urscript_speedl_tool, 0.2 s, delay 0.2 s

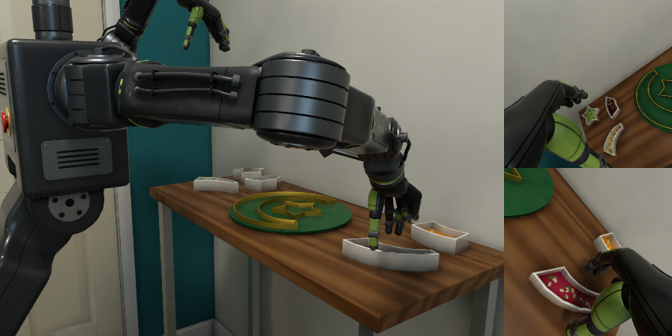R 249 300 808, -1 100 0, 60 0 80, 82, tips 15 -3 125, 24 92 126, 6 97 125, -10 40 66, -21 39 59. L -118 -67 1227, 0 100 0, -84 0 -55, 96, tips 15 12 123, 21 -106 124, 4 -106 125, -13 -107 122, -28 -104 102. Base. Camera 360, 0 21 98, 100 0 0

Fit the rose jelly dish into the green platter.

speedl(in_tool([-0.002, 0.001, 0.044, 0.00, 0.00, 0.00]), a=5) # right
rq_move(118) # right
set_thumb([0.000, 0.049, -0.002]) # right
set_index([0.000, -0.052, 0.000]) # right
set_middle([0.000, -0.034, 0.000]) # right
set_ring([0.000, 0.000, 0.000]) # right
set_little([0.000, 0.000, 0.000]) # right
speedl(in_tool([0.000, 0.000, 0.000, 0.00, 0.00, 0.00]), a=5) # left
rq_move(0) # left
set_thumb([0.000, 0.000, 0.000]) # left
set_index([0.000, 0.000, 0.000]) # left
set_middle([0.000, 0.000, 0.000]) # left
set_ring([0.000, 0.000, 0.000]) # left
set_little([0.000, 0.000, 0.000]) # left
set_base([0.000, 0.000, 0.00])
